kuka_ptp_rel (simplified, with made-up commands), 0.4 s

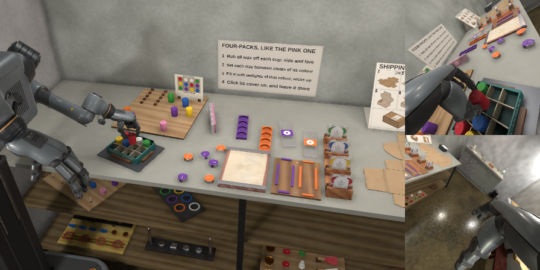R joints 37 126 -17 127 108 -57 37, 494 -341 1317, 0 0 -100, 100 0 0, 96, tips 17 -13 122, 29 106 123, 6 107 125, -18 107 121. L joints -45 37 -8 131 -16 -54 67, 341 392 903, 11 6 -99, -83 -55 -12, 17, tips 16 -23 123, 25 -67 125, 6 -45 63, -14 -42 56. Torso joints 769. Base. Camera 935 -901 1883, -17 79 -58, 98 19 -3

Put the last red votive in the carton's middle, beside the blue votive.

R: PTP_REL {A1 0.09, A2 0.11, A3 -0.12, A4 0.03, A5 0.08, A6 0.08, A7 -0.05}
L: PTP_REL {A1 1.38, A2 -2.46, A3 -1.75, A4 -5.42, A5 -3.22, A6 3.67, A7 1.05}
L: GRIP(1.3)
